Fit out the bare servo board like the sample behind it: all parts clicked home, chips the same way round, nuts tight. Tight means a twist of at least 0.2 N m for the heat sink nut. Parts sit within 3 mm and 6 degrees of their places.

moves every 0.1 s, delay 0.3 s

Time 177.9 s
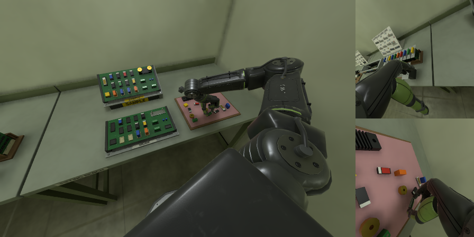C551 R545624363532589469573498568016t516525624i515569625m506544567r490541560l478541554e576551339 L361565259501600500575500433096t515512623i521394624m504394625r487393622l472396602e377557178 E464551

R501501499
hold
hold
hold
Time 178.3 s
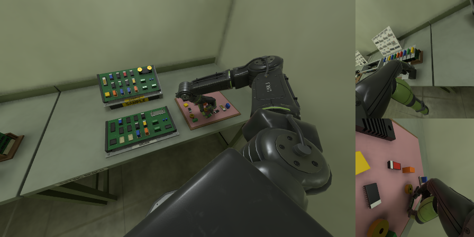C551 R545627363540583461572498569016t516525624i515569625m506544567r490541560l478541554e571552341 L361565259501600500575500433096t515512623i521394624m504394625r487393622l472396602e377557178 E464551

hold
hold
hold
R501499499
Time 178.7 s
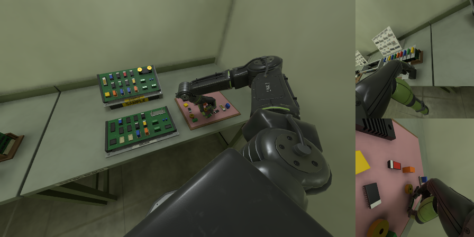C551 R545627363540583461572498569016t516525624i515569625m506544567r490541560l478541554e571552341 L361565259501600500575500433096t515512623i521394624m504394625r487393622l472396602e377557178 E464551

hold
hold
Ri501498500
Rt500501500i500499500
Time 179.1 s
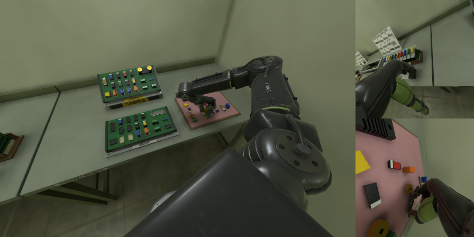C551 R545627363540583461572498569016t516525624i515568625m506544567r490541560l478541554e571552341 L361565259501600500575500433096t515512623i521394624m504394625r487393622l472396602e377557178 E464551

Rt500499500i500501500
Rt500496500i500503500
Rt500496500i500504500
Rm500500501r500500501l500500501
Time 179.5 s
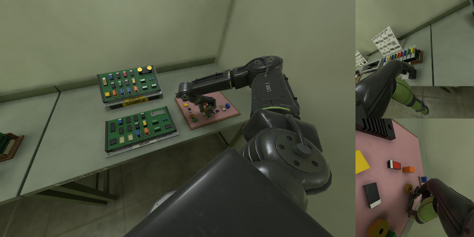C551 R545627363540583461572498569017t516524624i515569625m506544567r490541560l478541554e571552341 L361565259501600500575500433096t515512623i521394624m504394625r487393622l472396602e377557178 E464551

Rt500497500i500503500m500500503r500500502l500500502
Rm500500505r500499505
Rt499498500m500500505l500500502
Ri500501500
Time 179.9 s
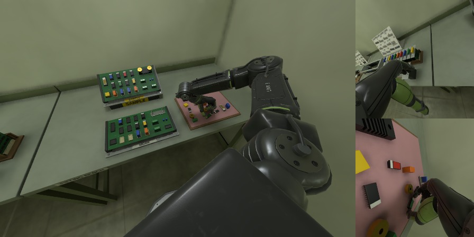C551 R545627363540583461572498569023t516520624i515573625m506544568r490541560l478541555e571552341 L361565259501600500575500433096t515512623i521394624m504394625r487393622l472396602e377557178 E464551

Rr500500502l500500502
R500498499m500500501
hold
R501497500l501499502
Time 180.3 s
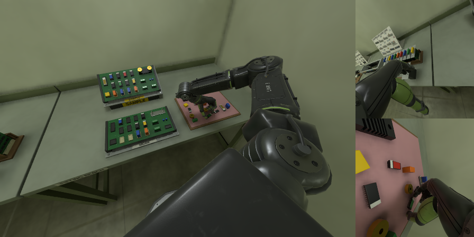C551 R545627363540583461572498569026t515518624i515575625m506543573r490540565l478540557e571552341 L361565259501600500575500433096t515512623i521394624m504394625r487393622l472396602e377557178 E464551

R501497500
R501495499l501499501
R500492499
R500489500
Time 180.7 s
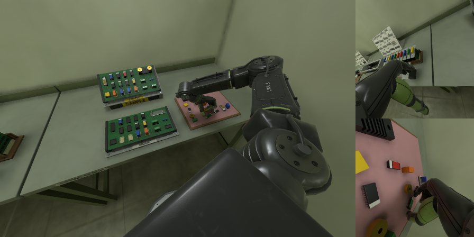C551 R545626363540583461572498569026t515518624i515575625m506543574r490540566l479540560e571552341 L361565259501600500575500433096t515512623i521394624m504394625r487393622l472396602e377557178 E464551

R500487500
R501490499503500503500
R502494498506500506500
R503495497510500509500
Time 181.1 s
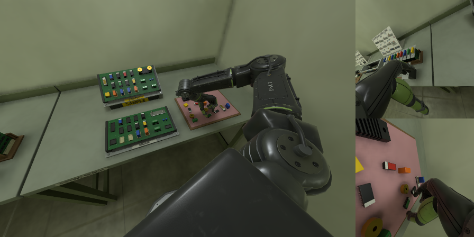C551 R545622363540583461572498569026t515518624i515575625m506543574r490540566l479539560e573550340 L361565259501600500575500433096t515512623i521394624m504394625r487393622l472396602e377557178 E464551

R503495497513500512500
R503495497514500513500
R503496497515500514500
R502496496515500514500
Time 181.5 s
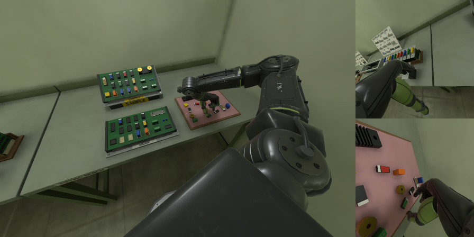C551 R545620363526593476573497569026t515518624i515575625m506543574r490540566l479539560e581550336 L361565259501600500575500433096t515512623i521394624m504394625r487393622l472396602e377557178 E464551

R502496496514501513500
R503497497511501510500
R502498498507500507500
R501498499503500504500
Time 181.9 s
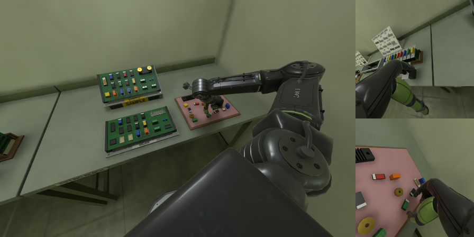C551 R545619362507600497574497568026t515518624i515575625m506543574r490540566l479539560e593551327 L361565259501600500575500433096t515512623i521394624m504394625r487393622l472396602e377557178 E464551

R501499499501500501500
hold
R500500500
R500501500
